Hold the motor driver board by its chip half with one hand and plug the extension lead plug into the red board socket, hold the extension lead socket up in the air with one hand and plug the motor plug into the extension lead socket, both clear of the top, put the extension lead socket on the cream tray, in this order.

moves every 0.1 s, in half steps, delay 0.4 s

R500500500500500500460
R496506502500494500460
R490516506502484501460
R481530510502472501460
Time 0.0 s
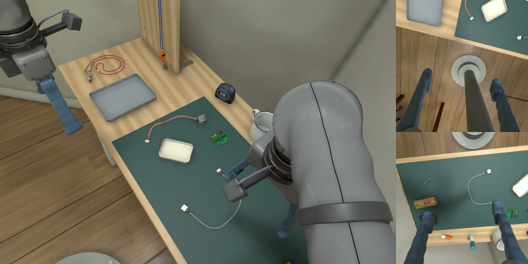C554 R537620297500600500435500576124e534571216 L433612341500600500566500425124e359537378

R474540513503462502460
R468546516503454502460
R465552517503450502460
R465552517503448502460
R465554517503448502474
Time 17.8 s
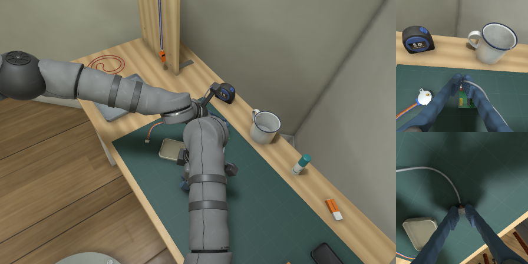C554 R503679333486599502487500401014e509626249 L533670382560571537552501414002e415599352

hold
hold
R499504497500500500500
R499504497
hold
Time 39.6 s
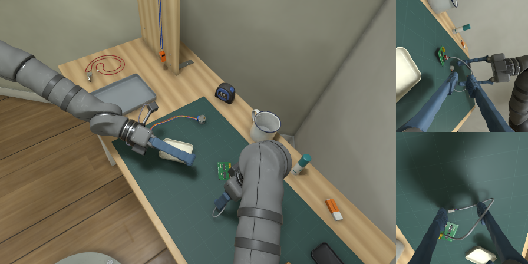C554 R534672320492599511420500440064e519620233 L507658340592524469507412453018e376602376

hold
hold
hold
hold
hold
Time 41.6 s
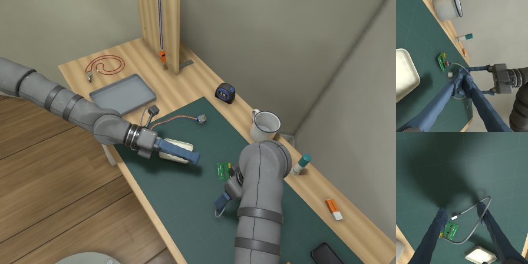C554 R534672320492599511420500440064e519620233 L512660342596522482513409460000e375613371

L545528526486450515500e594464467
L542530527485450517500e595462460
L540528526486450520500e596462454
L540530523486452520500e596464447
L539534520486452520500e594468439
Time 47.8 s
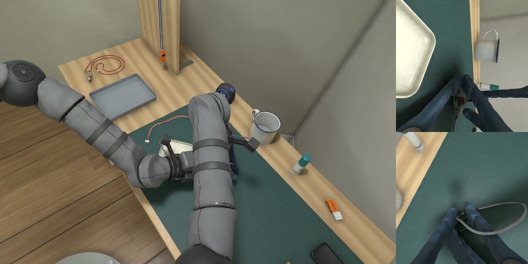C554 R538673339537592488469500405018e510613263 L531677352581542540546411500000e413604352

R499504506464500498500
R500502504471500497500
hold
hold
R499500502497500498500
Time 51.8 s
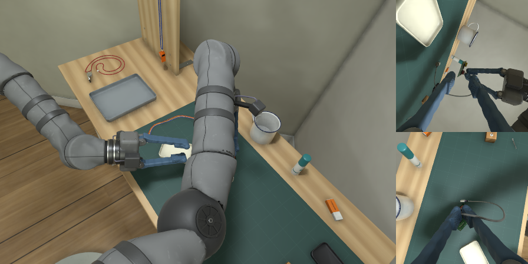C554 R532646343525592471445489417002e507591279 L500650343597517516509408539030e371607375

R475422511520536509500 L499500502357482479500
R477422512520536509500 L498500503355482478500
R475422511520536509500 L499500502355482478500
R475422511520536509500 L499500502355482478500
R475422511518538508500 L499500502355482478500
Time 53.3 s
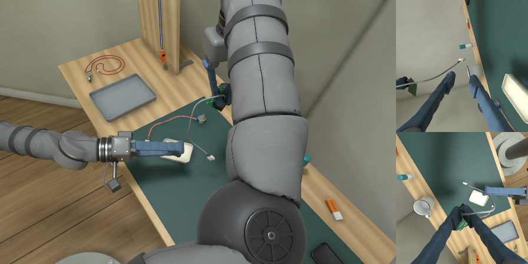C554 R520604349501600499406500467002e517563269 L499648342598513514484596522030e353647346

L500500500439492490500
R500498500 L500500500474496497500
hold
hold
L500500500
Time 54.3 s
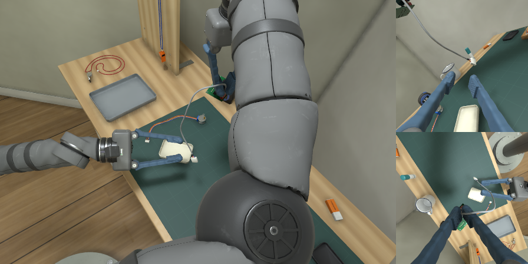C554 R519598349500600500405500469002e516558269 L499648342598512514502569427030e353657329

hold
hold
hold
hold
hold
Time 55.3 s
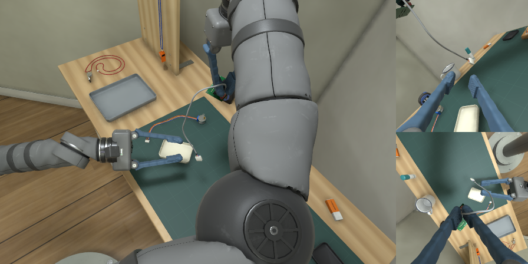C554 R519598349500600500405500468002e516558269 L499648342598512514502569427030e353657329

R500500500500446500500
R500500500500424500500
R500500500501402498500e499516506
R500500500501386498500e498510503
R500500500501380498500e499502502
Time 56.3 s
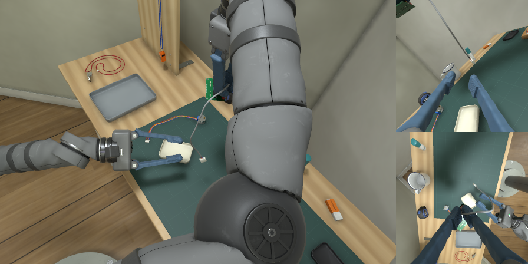C554 R519598349500600500445500417002e516561270 L499648342598512514502569427030e353657329

R454492492500458500500e502488492 L501494498488506488500
R449492491499456502500e502488492 L501494498488506488500
R449492491499458502500e500488496 L502496497488506488500
R448492493499456502500e500488496 L502496497488506488500
R448492493500456500500e500484496 L502496497488508488500
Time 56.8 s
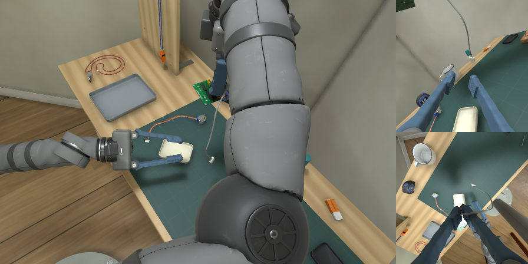C554 R515597348500600500494500400002e517560269 L499647342599509512503565424030e352656330

R449492491500456500500 L501494498488508488500
R448492490500458500500 L501494498486508487500
R449492491499458502500e497490501 L503496499486508487500
R449492491499456502500e497486501 L502494497486508487500
R449492491499458502500e496486502 L501496498488508488500
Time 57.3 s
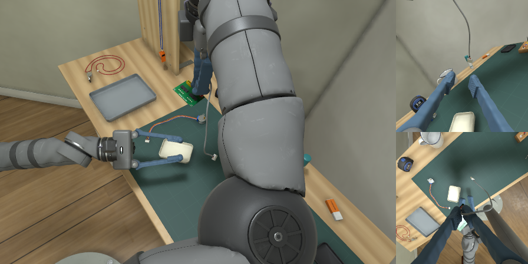C554 R505595346500600500522500402002e517557268 L499646341600502507505559419030e351655332

R457494494500464500500 L501496498491506492500
R468496495500474500500 L501496498492504493500
hold
R491498499499492502500
hold
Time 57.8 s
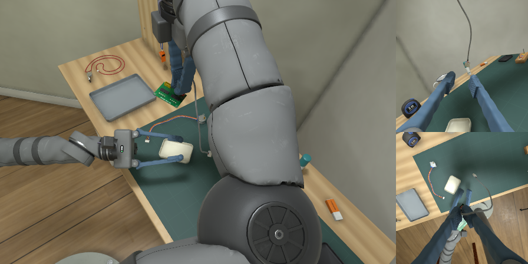C554 R497594345500600500546500411002e516556268 L499645341600495503505552415030e351654335

hold
hold
hold
hold
hold
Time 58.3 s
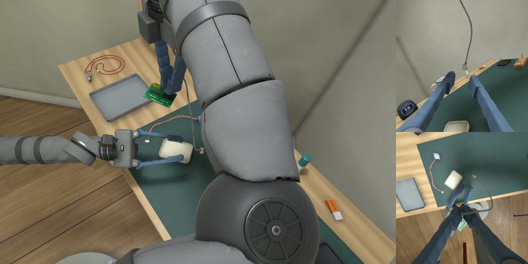C554 R492593344500600500556500417002e516555269 L500645341600492501505549413030e351653336

hold
hold
hold
hold
hold
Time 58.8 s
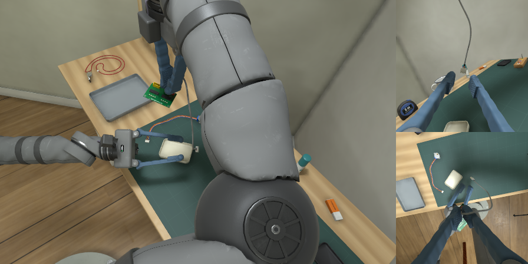C554 R492593344500600500556500417002e516555269 L500645341600492501505549413030e351653336

hold
hold
hold
L511502502500502500500
L521502503500504500500
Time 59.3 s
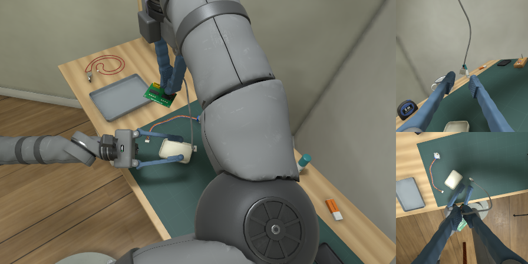C554 R492593344500600500556500417002e516555269 L500645341600492501505549413030e351653336

L535502504501506498500
L542504504501506498500
L543502502501506498500
L539502500
L530500501
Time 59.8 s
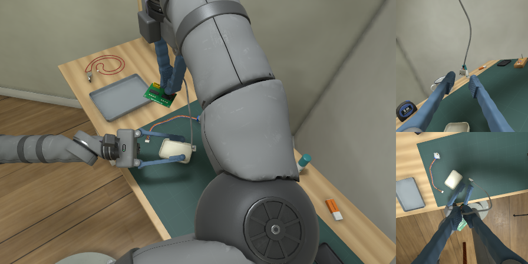C554 R492593344500600500556500417002e516555269 L502645341600492500504549413030e354652338

L519500499
L512498500
hold
hold
hold
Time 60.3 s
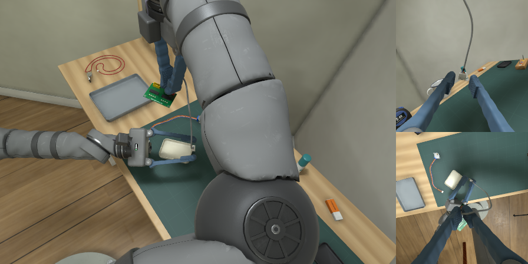C554 R492593344500600500556500417002e516555269 L509645342600491497502550413030e360649341

hold
L500500500500500500480
hold
hold
hold
L500500500500500500495
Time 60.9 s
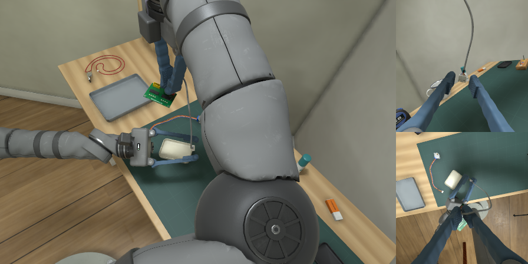C554 R492593344500600500556500417002e516555269 L510645342600491497502550413030e361649341

hold
hold
hold
R498500499501518498500
R498500499501542498500
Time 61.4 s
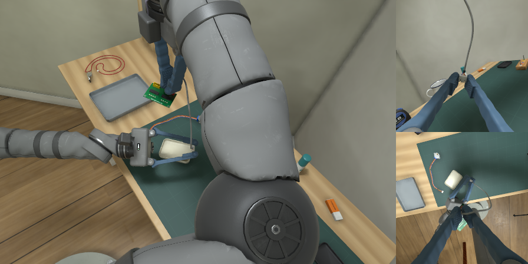C554 R492593344500600500556500417002e516555269 L510645342600491497502550413013e361649341

R500500500500574500500
R500498500500602500500
R502500501500624500500
R500498500500640500500
R500500500500648500500
R500500500502652501500
R502500501502652501500
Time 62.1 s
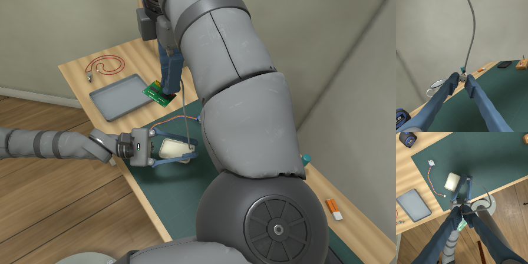C554 R492593344500600500521500402002e515549267 L510645342600491497502550413013e361649341

R500498500502652501500
R500498500500652500500
R500498500500652500500
R500498500500654500500
R503498499500654500500
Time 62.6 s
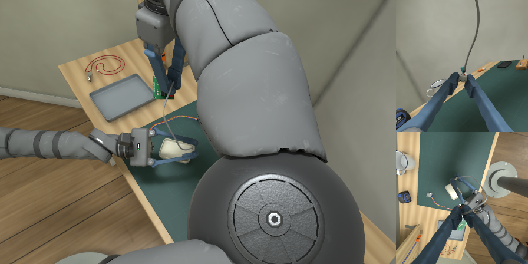C554 R492594344500600500432500427002e513537264 L510645342600491497502550413013e361649342

R503498499500654500500e475456492
R502500501500652500500e486474496
R500500500500650500500e492486498
R500500500500646500500e497494498
R500500500500636500500e501500498
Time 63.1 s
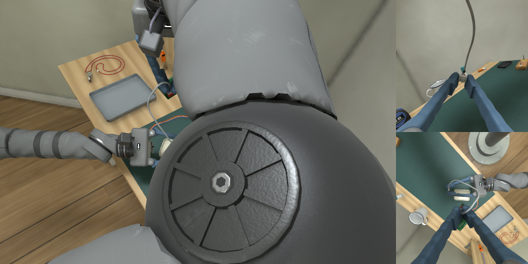C554 R492593344500600500402500518002e507526262 L510645342600491497502550413013e361649341

R502502501500620500500e505504499
R506510506502592501500e511518502
R514522513502566504500e514524504
R520536521504550505500e515528506
R526546527505546507500 L500502500499500502500
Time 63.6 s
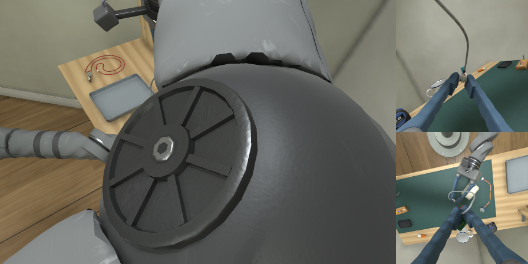C554 R492593344500600500458500591002e506525262 L510645342600491497502550413013e361649341

R529552531507546508500 L496506502499500509500
R530554532507546508500 L492512507501502522500
R530556532508546509500 L488520512503502534500
R530556532507546508500 L486524515503504543500
R532556533507546508500 L485528517503504550500
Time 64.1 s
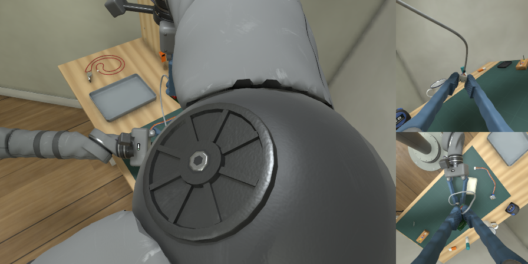C554 R495599347497600502500498600002e509529264 L510645342600492497502549413013e361649342

R532556533508546507500 L483530518502506552500
R532556533508546507500 L480530518503506555500
R532556533508546507500 L477532519503506555500
R532560533508546509500 L477532519504504556500
R532564533508546509500 L478530517503504555500
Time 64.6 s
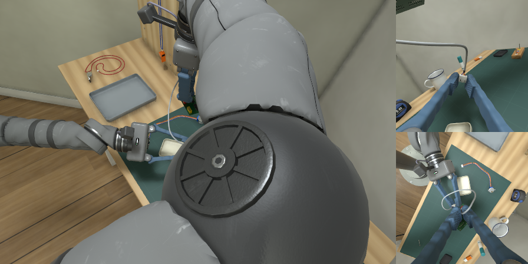C554 R501609353492599507530495595002e511536266 L508649344599515496489549414013e360641353

R533572531508546509500 L478528517503504555500
R532580533507548508500 L480528518503506555500
R532586533507548508500 L477528519503506555500
R532592533508546507500 L477528519503506555500
R532594533508546507500 L477528519503506555500
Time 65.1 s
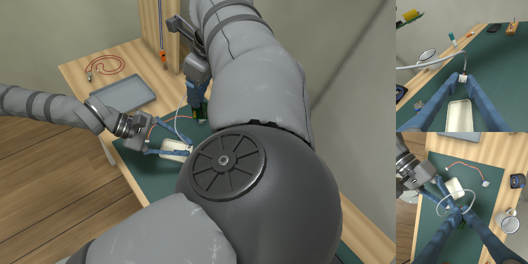C554 R507621360490599514558494581002e512543268 L504655347588547494470544415013e365625366

R532596533508546507500e497552521 L477526519503506555500
R532596533507546508500e495554525 L478526517503506555500
R534596534508546507500 L477524519503504555500
R533596531508546507500 L477526516504504556500
R532596533508546507500 L476524518504504556500
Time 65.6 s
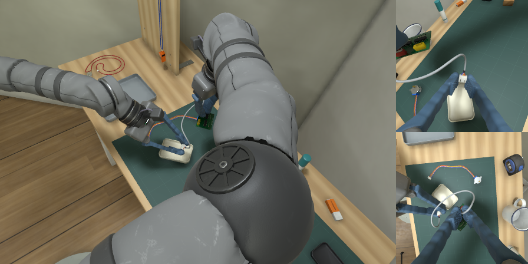C554 R513637366490597521580495560002e513553272 L500660351566574492454532417013e376611372

R532596533509548508500 L476524518503506555500
R533594531509546508500e479568527 L476522518502506552500
R526578527508538507500e478554526 L480518514502504545500
R520558521504528505500e479538525 L485512510501502533500
R514532513503518502500 L492506507
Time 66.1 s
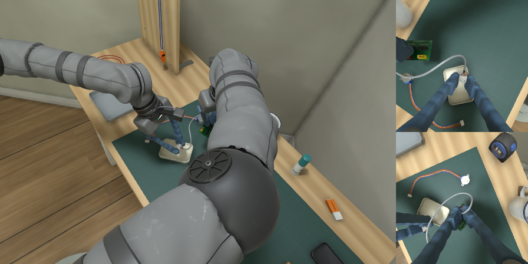C554 R519655372492596527594499533002e511565277 L495666354536593492443515419013e391600370

L495504504501500510500
hold
hold
hold
hold
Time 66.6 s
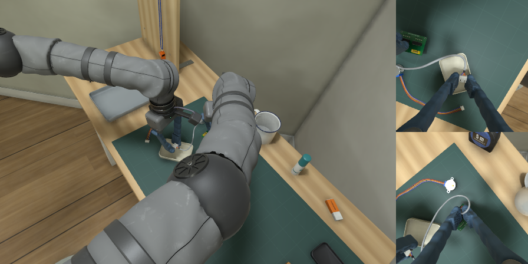C554 R523668376494595532599502513002e507572281 L492668357513599492440501420013e401596366

R504496493499492497500 L500500500499500497500
R512490484501482494500e519500479 L500500500497498494500
R520482474502470489500 L500500500493498489500
R526476467503462488500 L500500500489496487500
R528474463501458487500 L499500497487496483500
R529474462501456487500 L498500499487494483500
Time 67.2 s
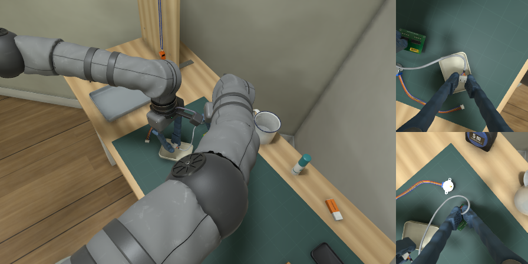C554 R524668376495594532599501513002e508572281 L492669357511599492440500420013e401596365

R525478466500462488500 L499500497487494483500
R519484476502468489500 L498500499487494483500
R511490485502454485500 L498500499487496483500
R507494492504432477500 L499498502487496483500
R502498497506402466500 L500500500490496485500
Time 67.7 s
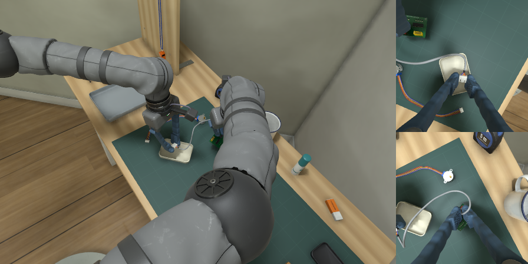C554 R529664370495594532593493537002e515570273 L492669357521597486442501418013e394599369

R501500498506378457500e509520489 L500500500493496489500
R500502500507364453500e508522491 L500500500
R500500500508356451500e506524490
R500502500508354451500e506526490
R500500500508352451500
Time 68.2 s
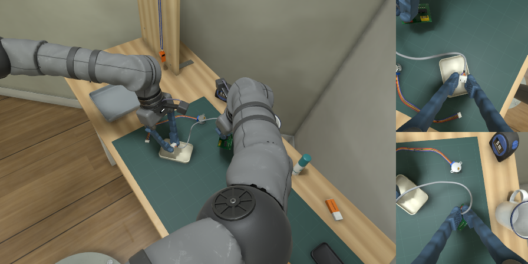C554 R530662367495594532569480570002e517571270 L492669357531593479445500417013e387603371

R500500500509352449500
R500500500509352449500
R500500500509352449500e505524491
R500500500507352448500e501520494
R500500500507352448500e500518496
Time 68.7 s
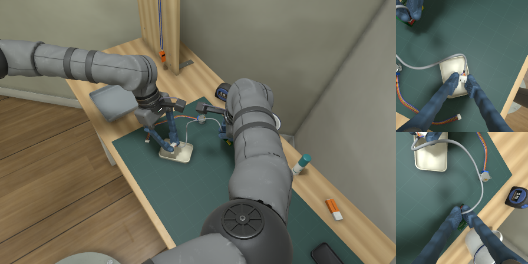C554 R530662367494595532477467592002e518576268 L492669357533592478445500416013e386604371

R500500500507352448500e501520494
R500500500509352449500e501522494
R500500500509354449500e501520494
R500502500508362454500e500520496
R502500501506374457500
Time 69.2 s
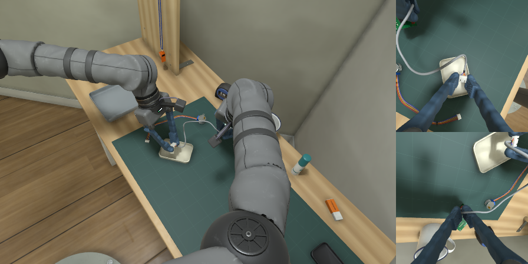C554 R530662367495595532405486527002e519581266 L492669357533592478445500416013e386604371

R502500501505396464500
R500500500504420473500
R500500500504448481500
hold
hold
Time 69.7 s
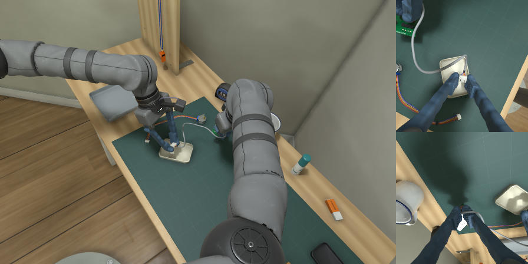C554 R531662367494595532420515441002e519584266 L492669357533592478445500416013e386604371

hold
hold
hold
hold
R510506487498490496500
